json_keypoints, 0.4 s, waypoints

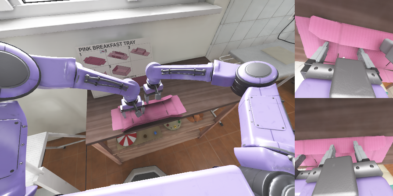R 516 -98 38, 2 1 -100, 25 -97 0, 59. L 450 20 14, 1 0 -100, 13 -99 0, 94. Base. Camera 118 -10 576, 60 -9 -79, -14 -99 0
{"right": {"points": [514.2, -98.6, 158.5, 506.3, -59.1, 38.6, 526.1, -136.1, 38.3]}, "left": {"points": [448.9, 19.5, 133.6, 456.7, -36.9, 13.6, 442.4, 76.0, 13.6]}, "base": [0.0, 0.0, 0.000]}

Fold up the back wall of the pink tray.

{"right": {"points": [512.6, -99.1, 138.6, 502.7, -60.7, 18.5, 522.7, -138.1, 18.7]}, "left": {"points": [449.8, 19.7, 116.8, 457.0, -37.0, -3.1, 442.5, 76.1, -3.2]}}
